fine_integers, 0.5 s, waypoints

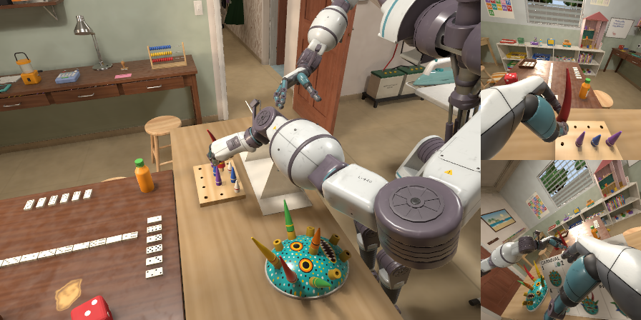R 382 -283 1077, -1 91 -42, 100 2 1, 119, tips 21 -14 152, 30 130 154, 6 130 154. L 716 -122 971, 16 -56 -82, -96 -29 1, 9, tips 22 -37 153, 24 -76 155, 9 -55 79. Base. Camera 763 661 1541, -12 -79 -60, -98 18 -4
38211,-28261,107676,-15043,-15370,-9665,11900,2135,-1354,15193,2991,12966,15358,578,13033,15449,71552,-12183,97149,21549,-16020,6792,862,2155,-3678,15293,2359,-7637,15453,863,-5524,7931,0,0,0

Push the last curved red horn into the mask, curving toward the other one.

38198,-28253,107649,-15051,-15376,-9650,11900,2126,-1344,15195,2996,12954,15362,572,13022,15453,66986,-1863,96537,25458,-13283,6803,0,2273,-4925,14987,2514,-6458,15118,863,-5624,7831,2,3,1
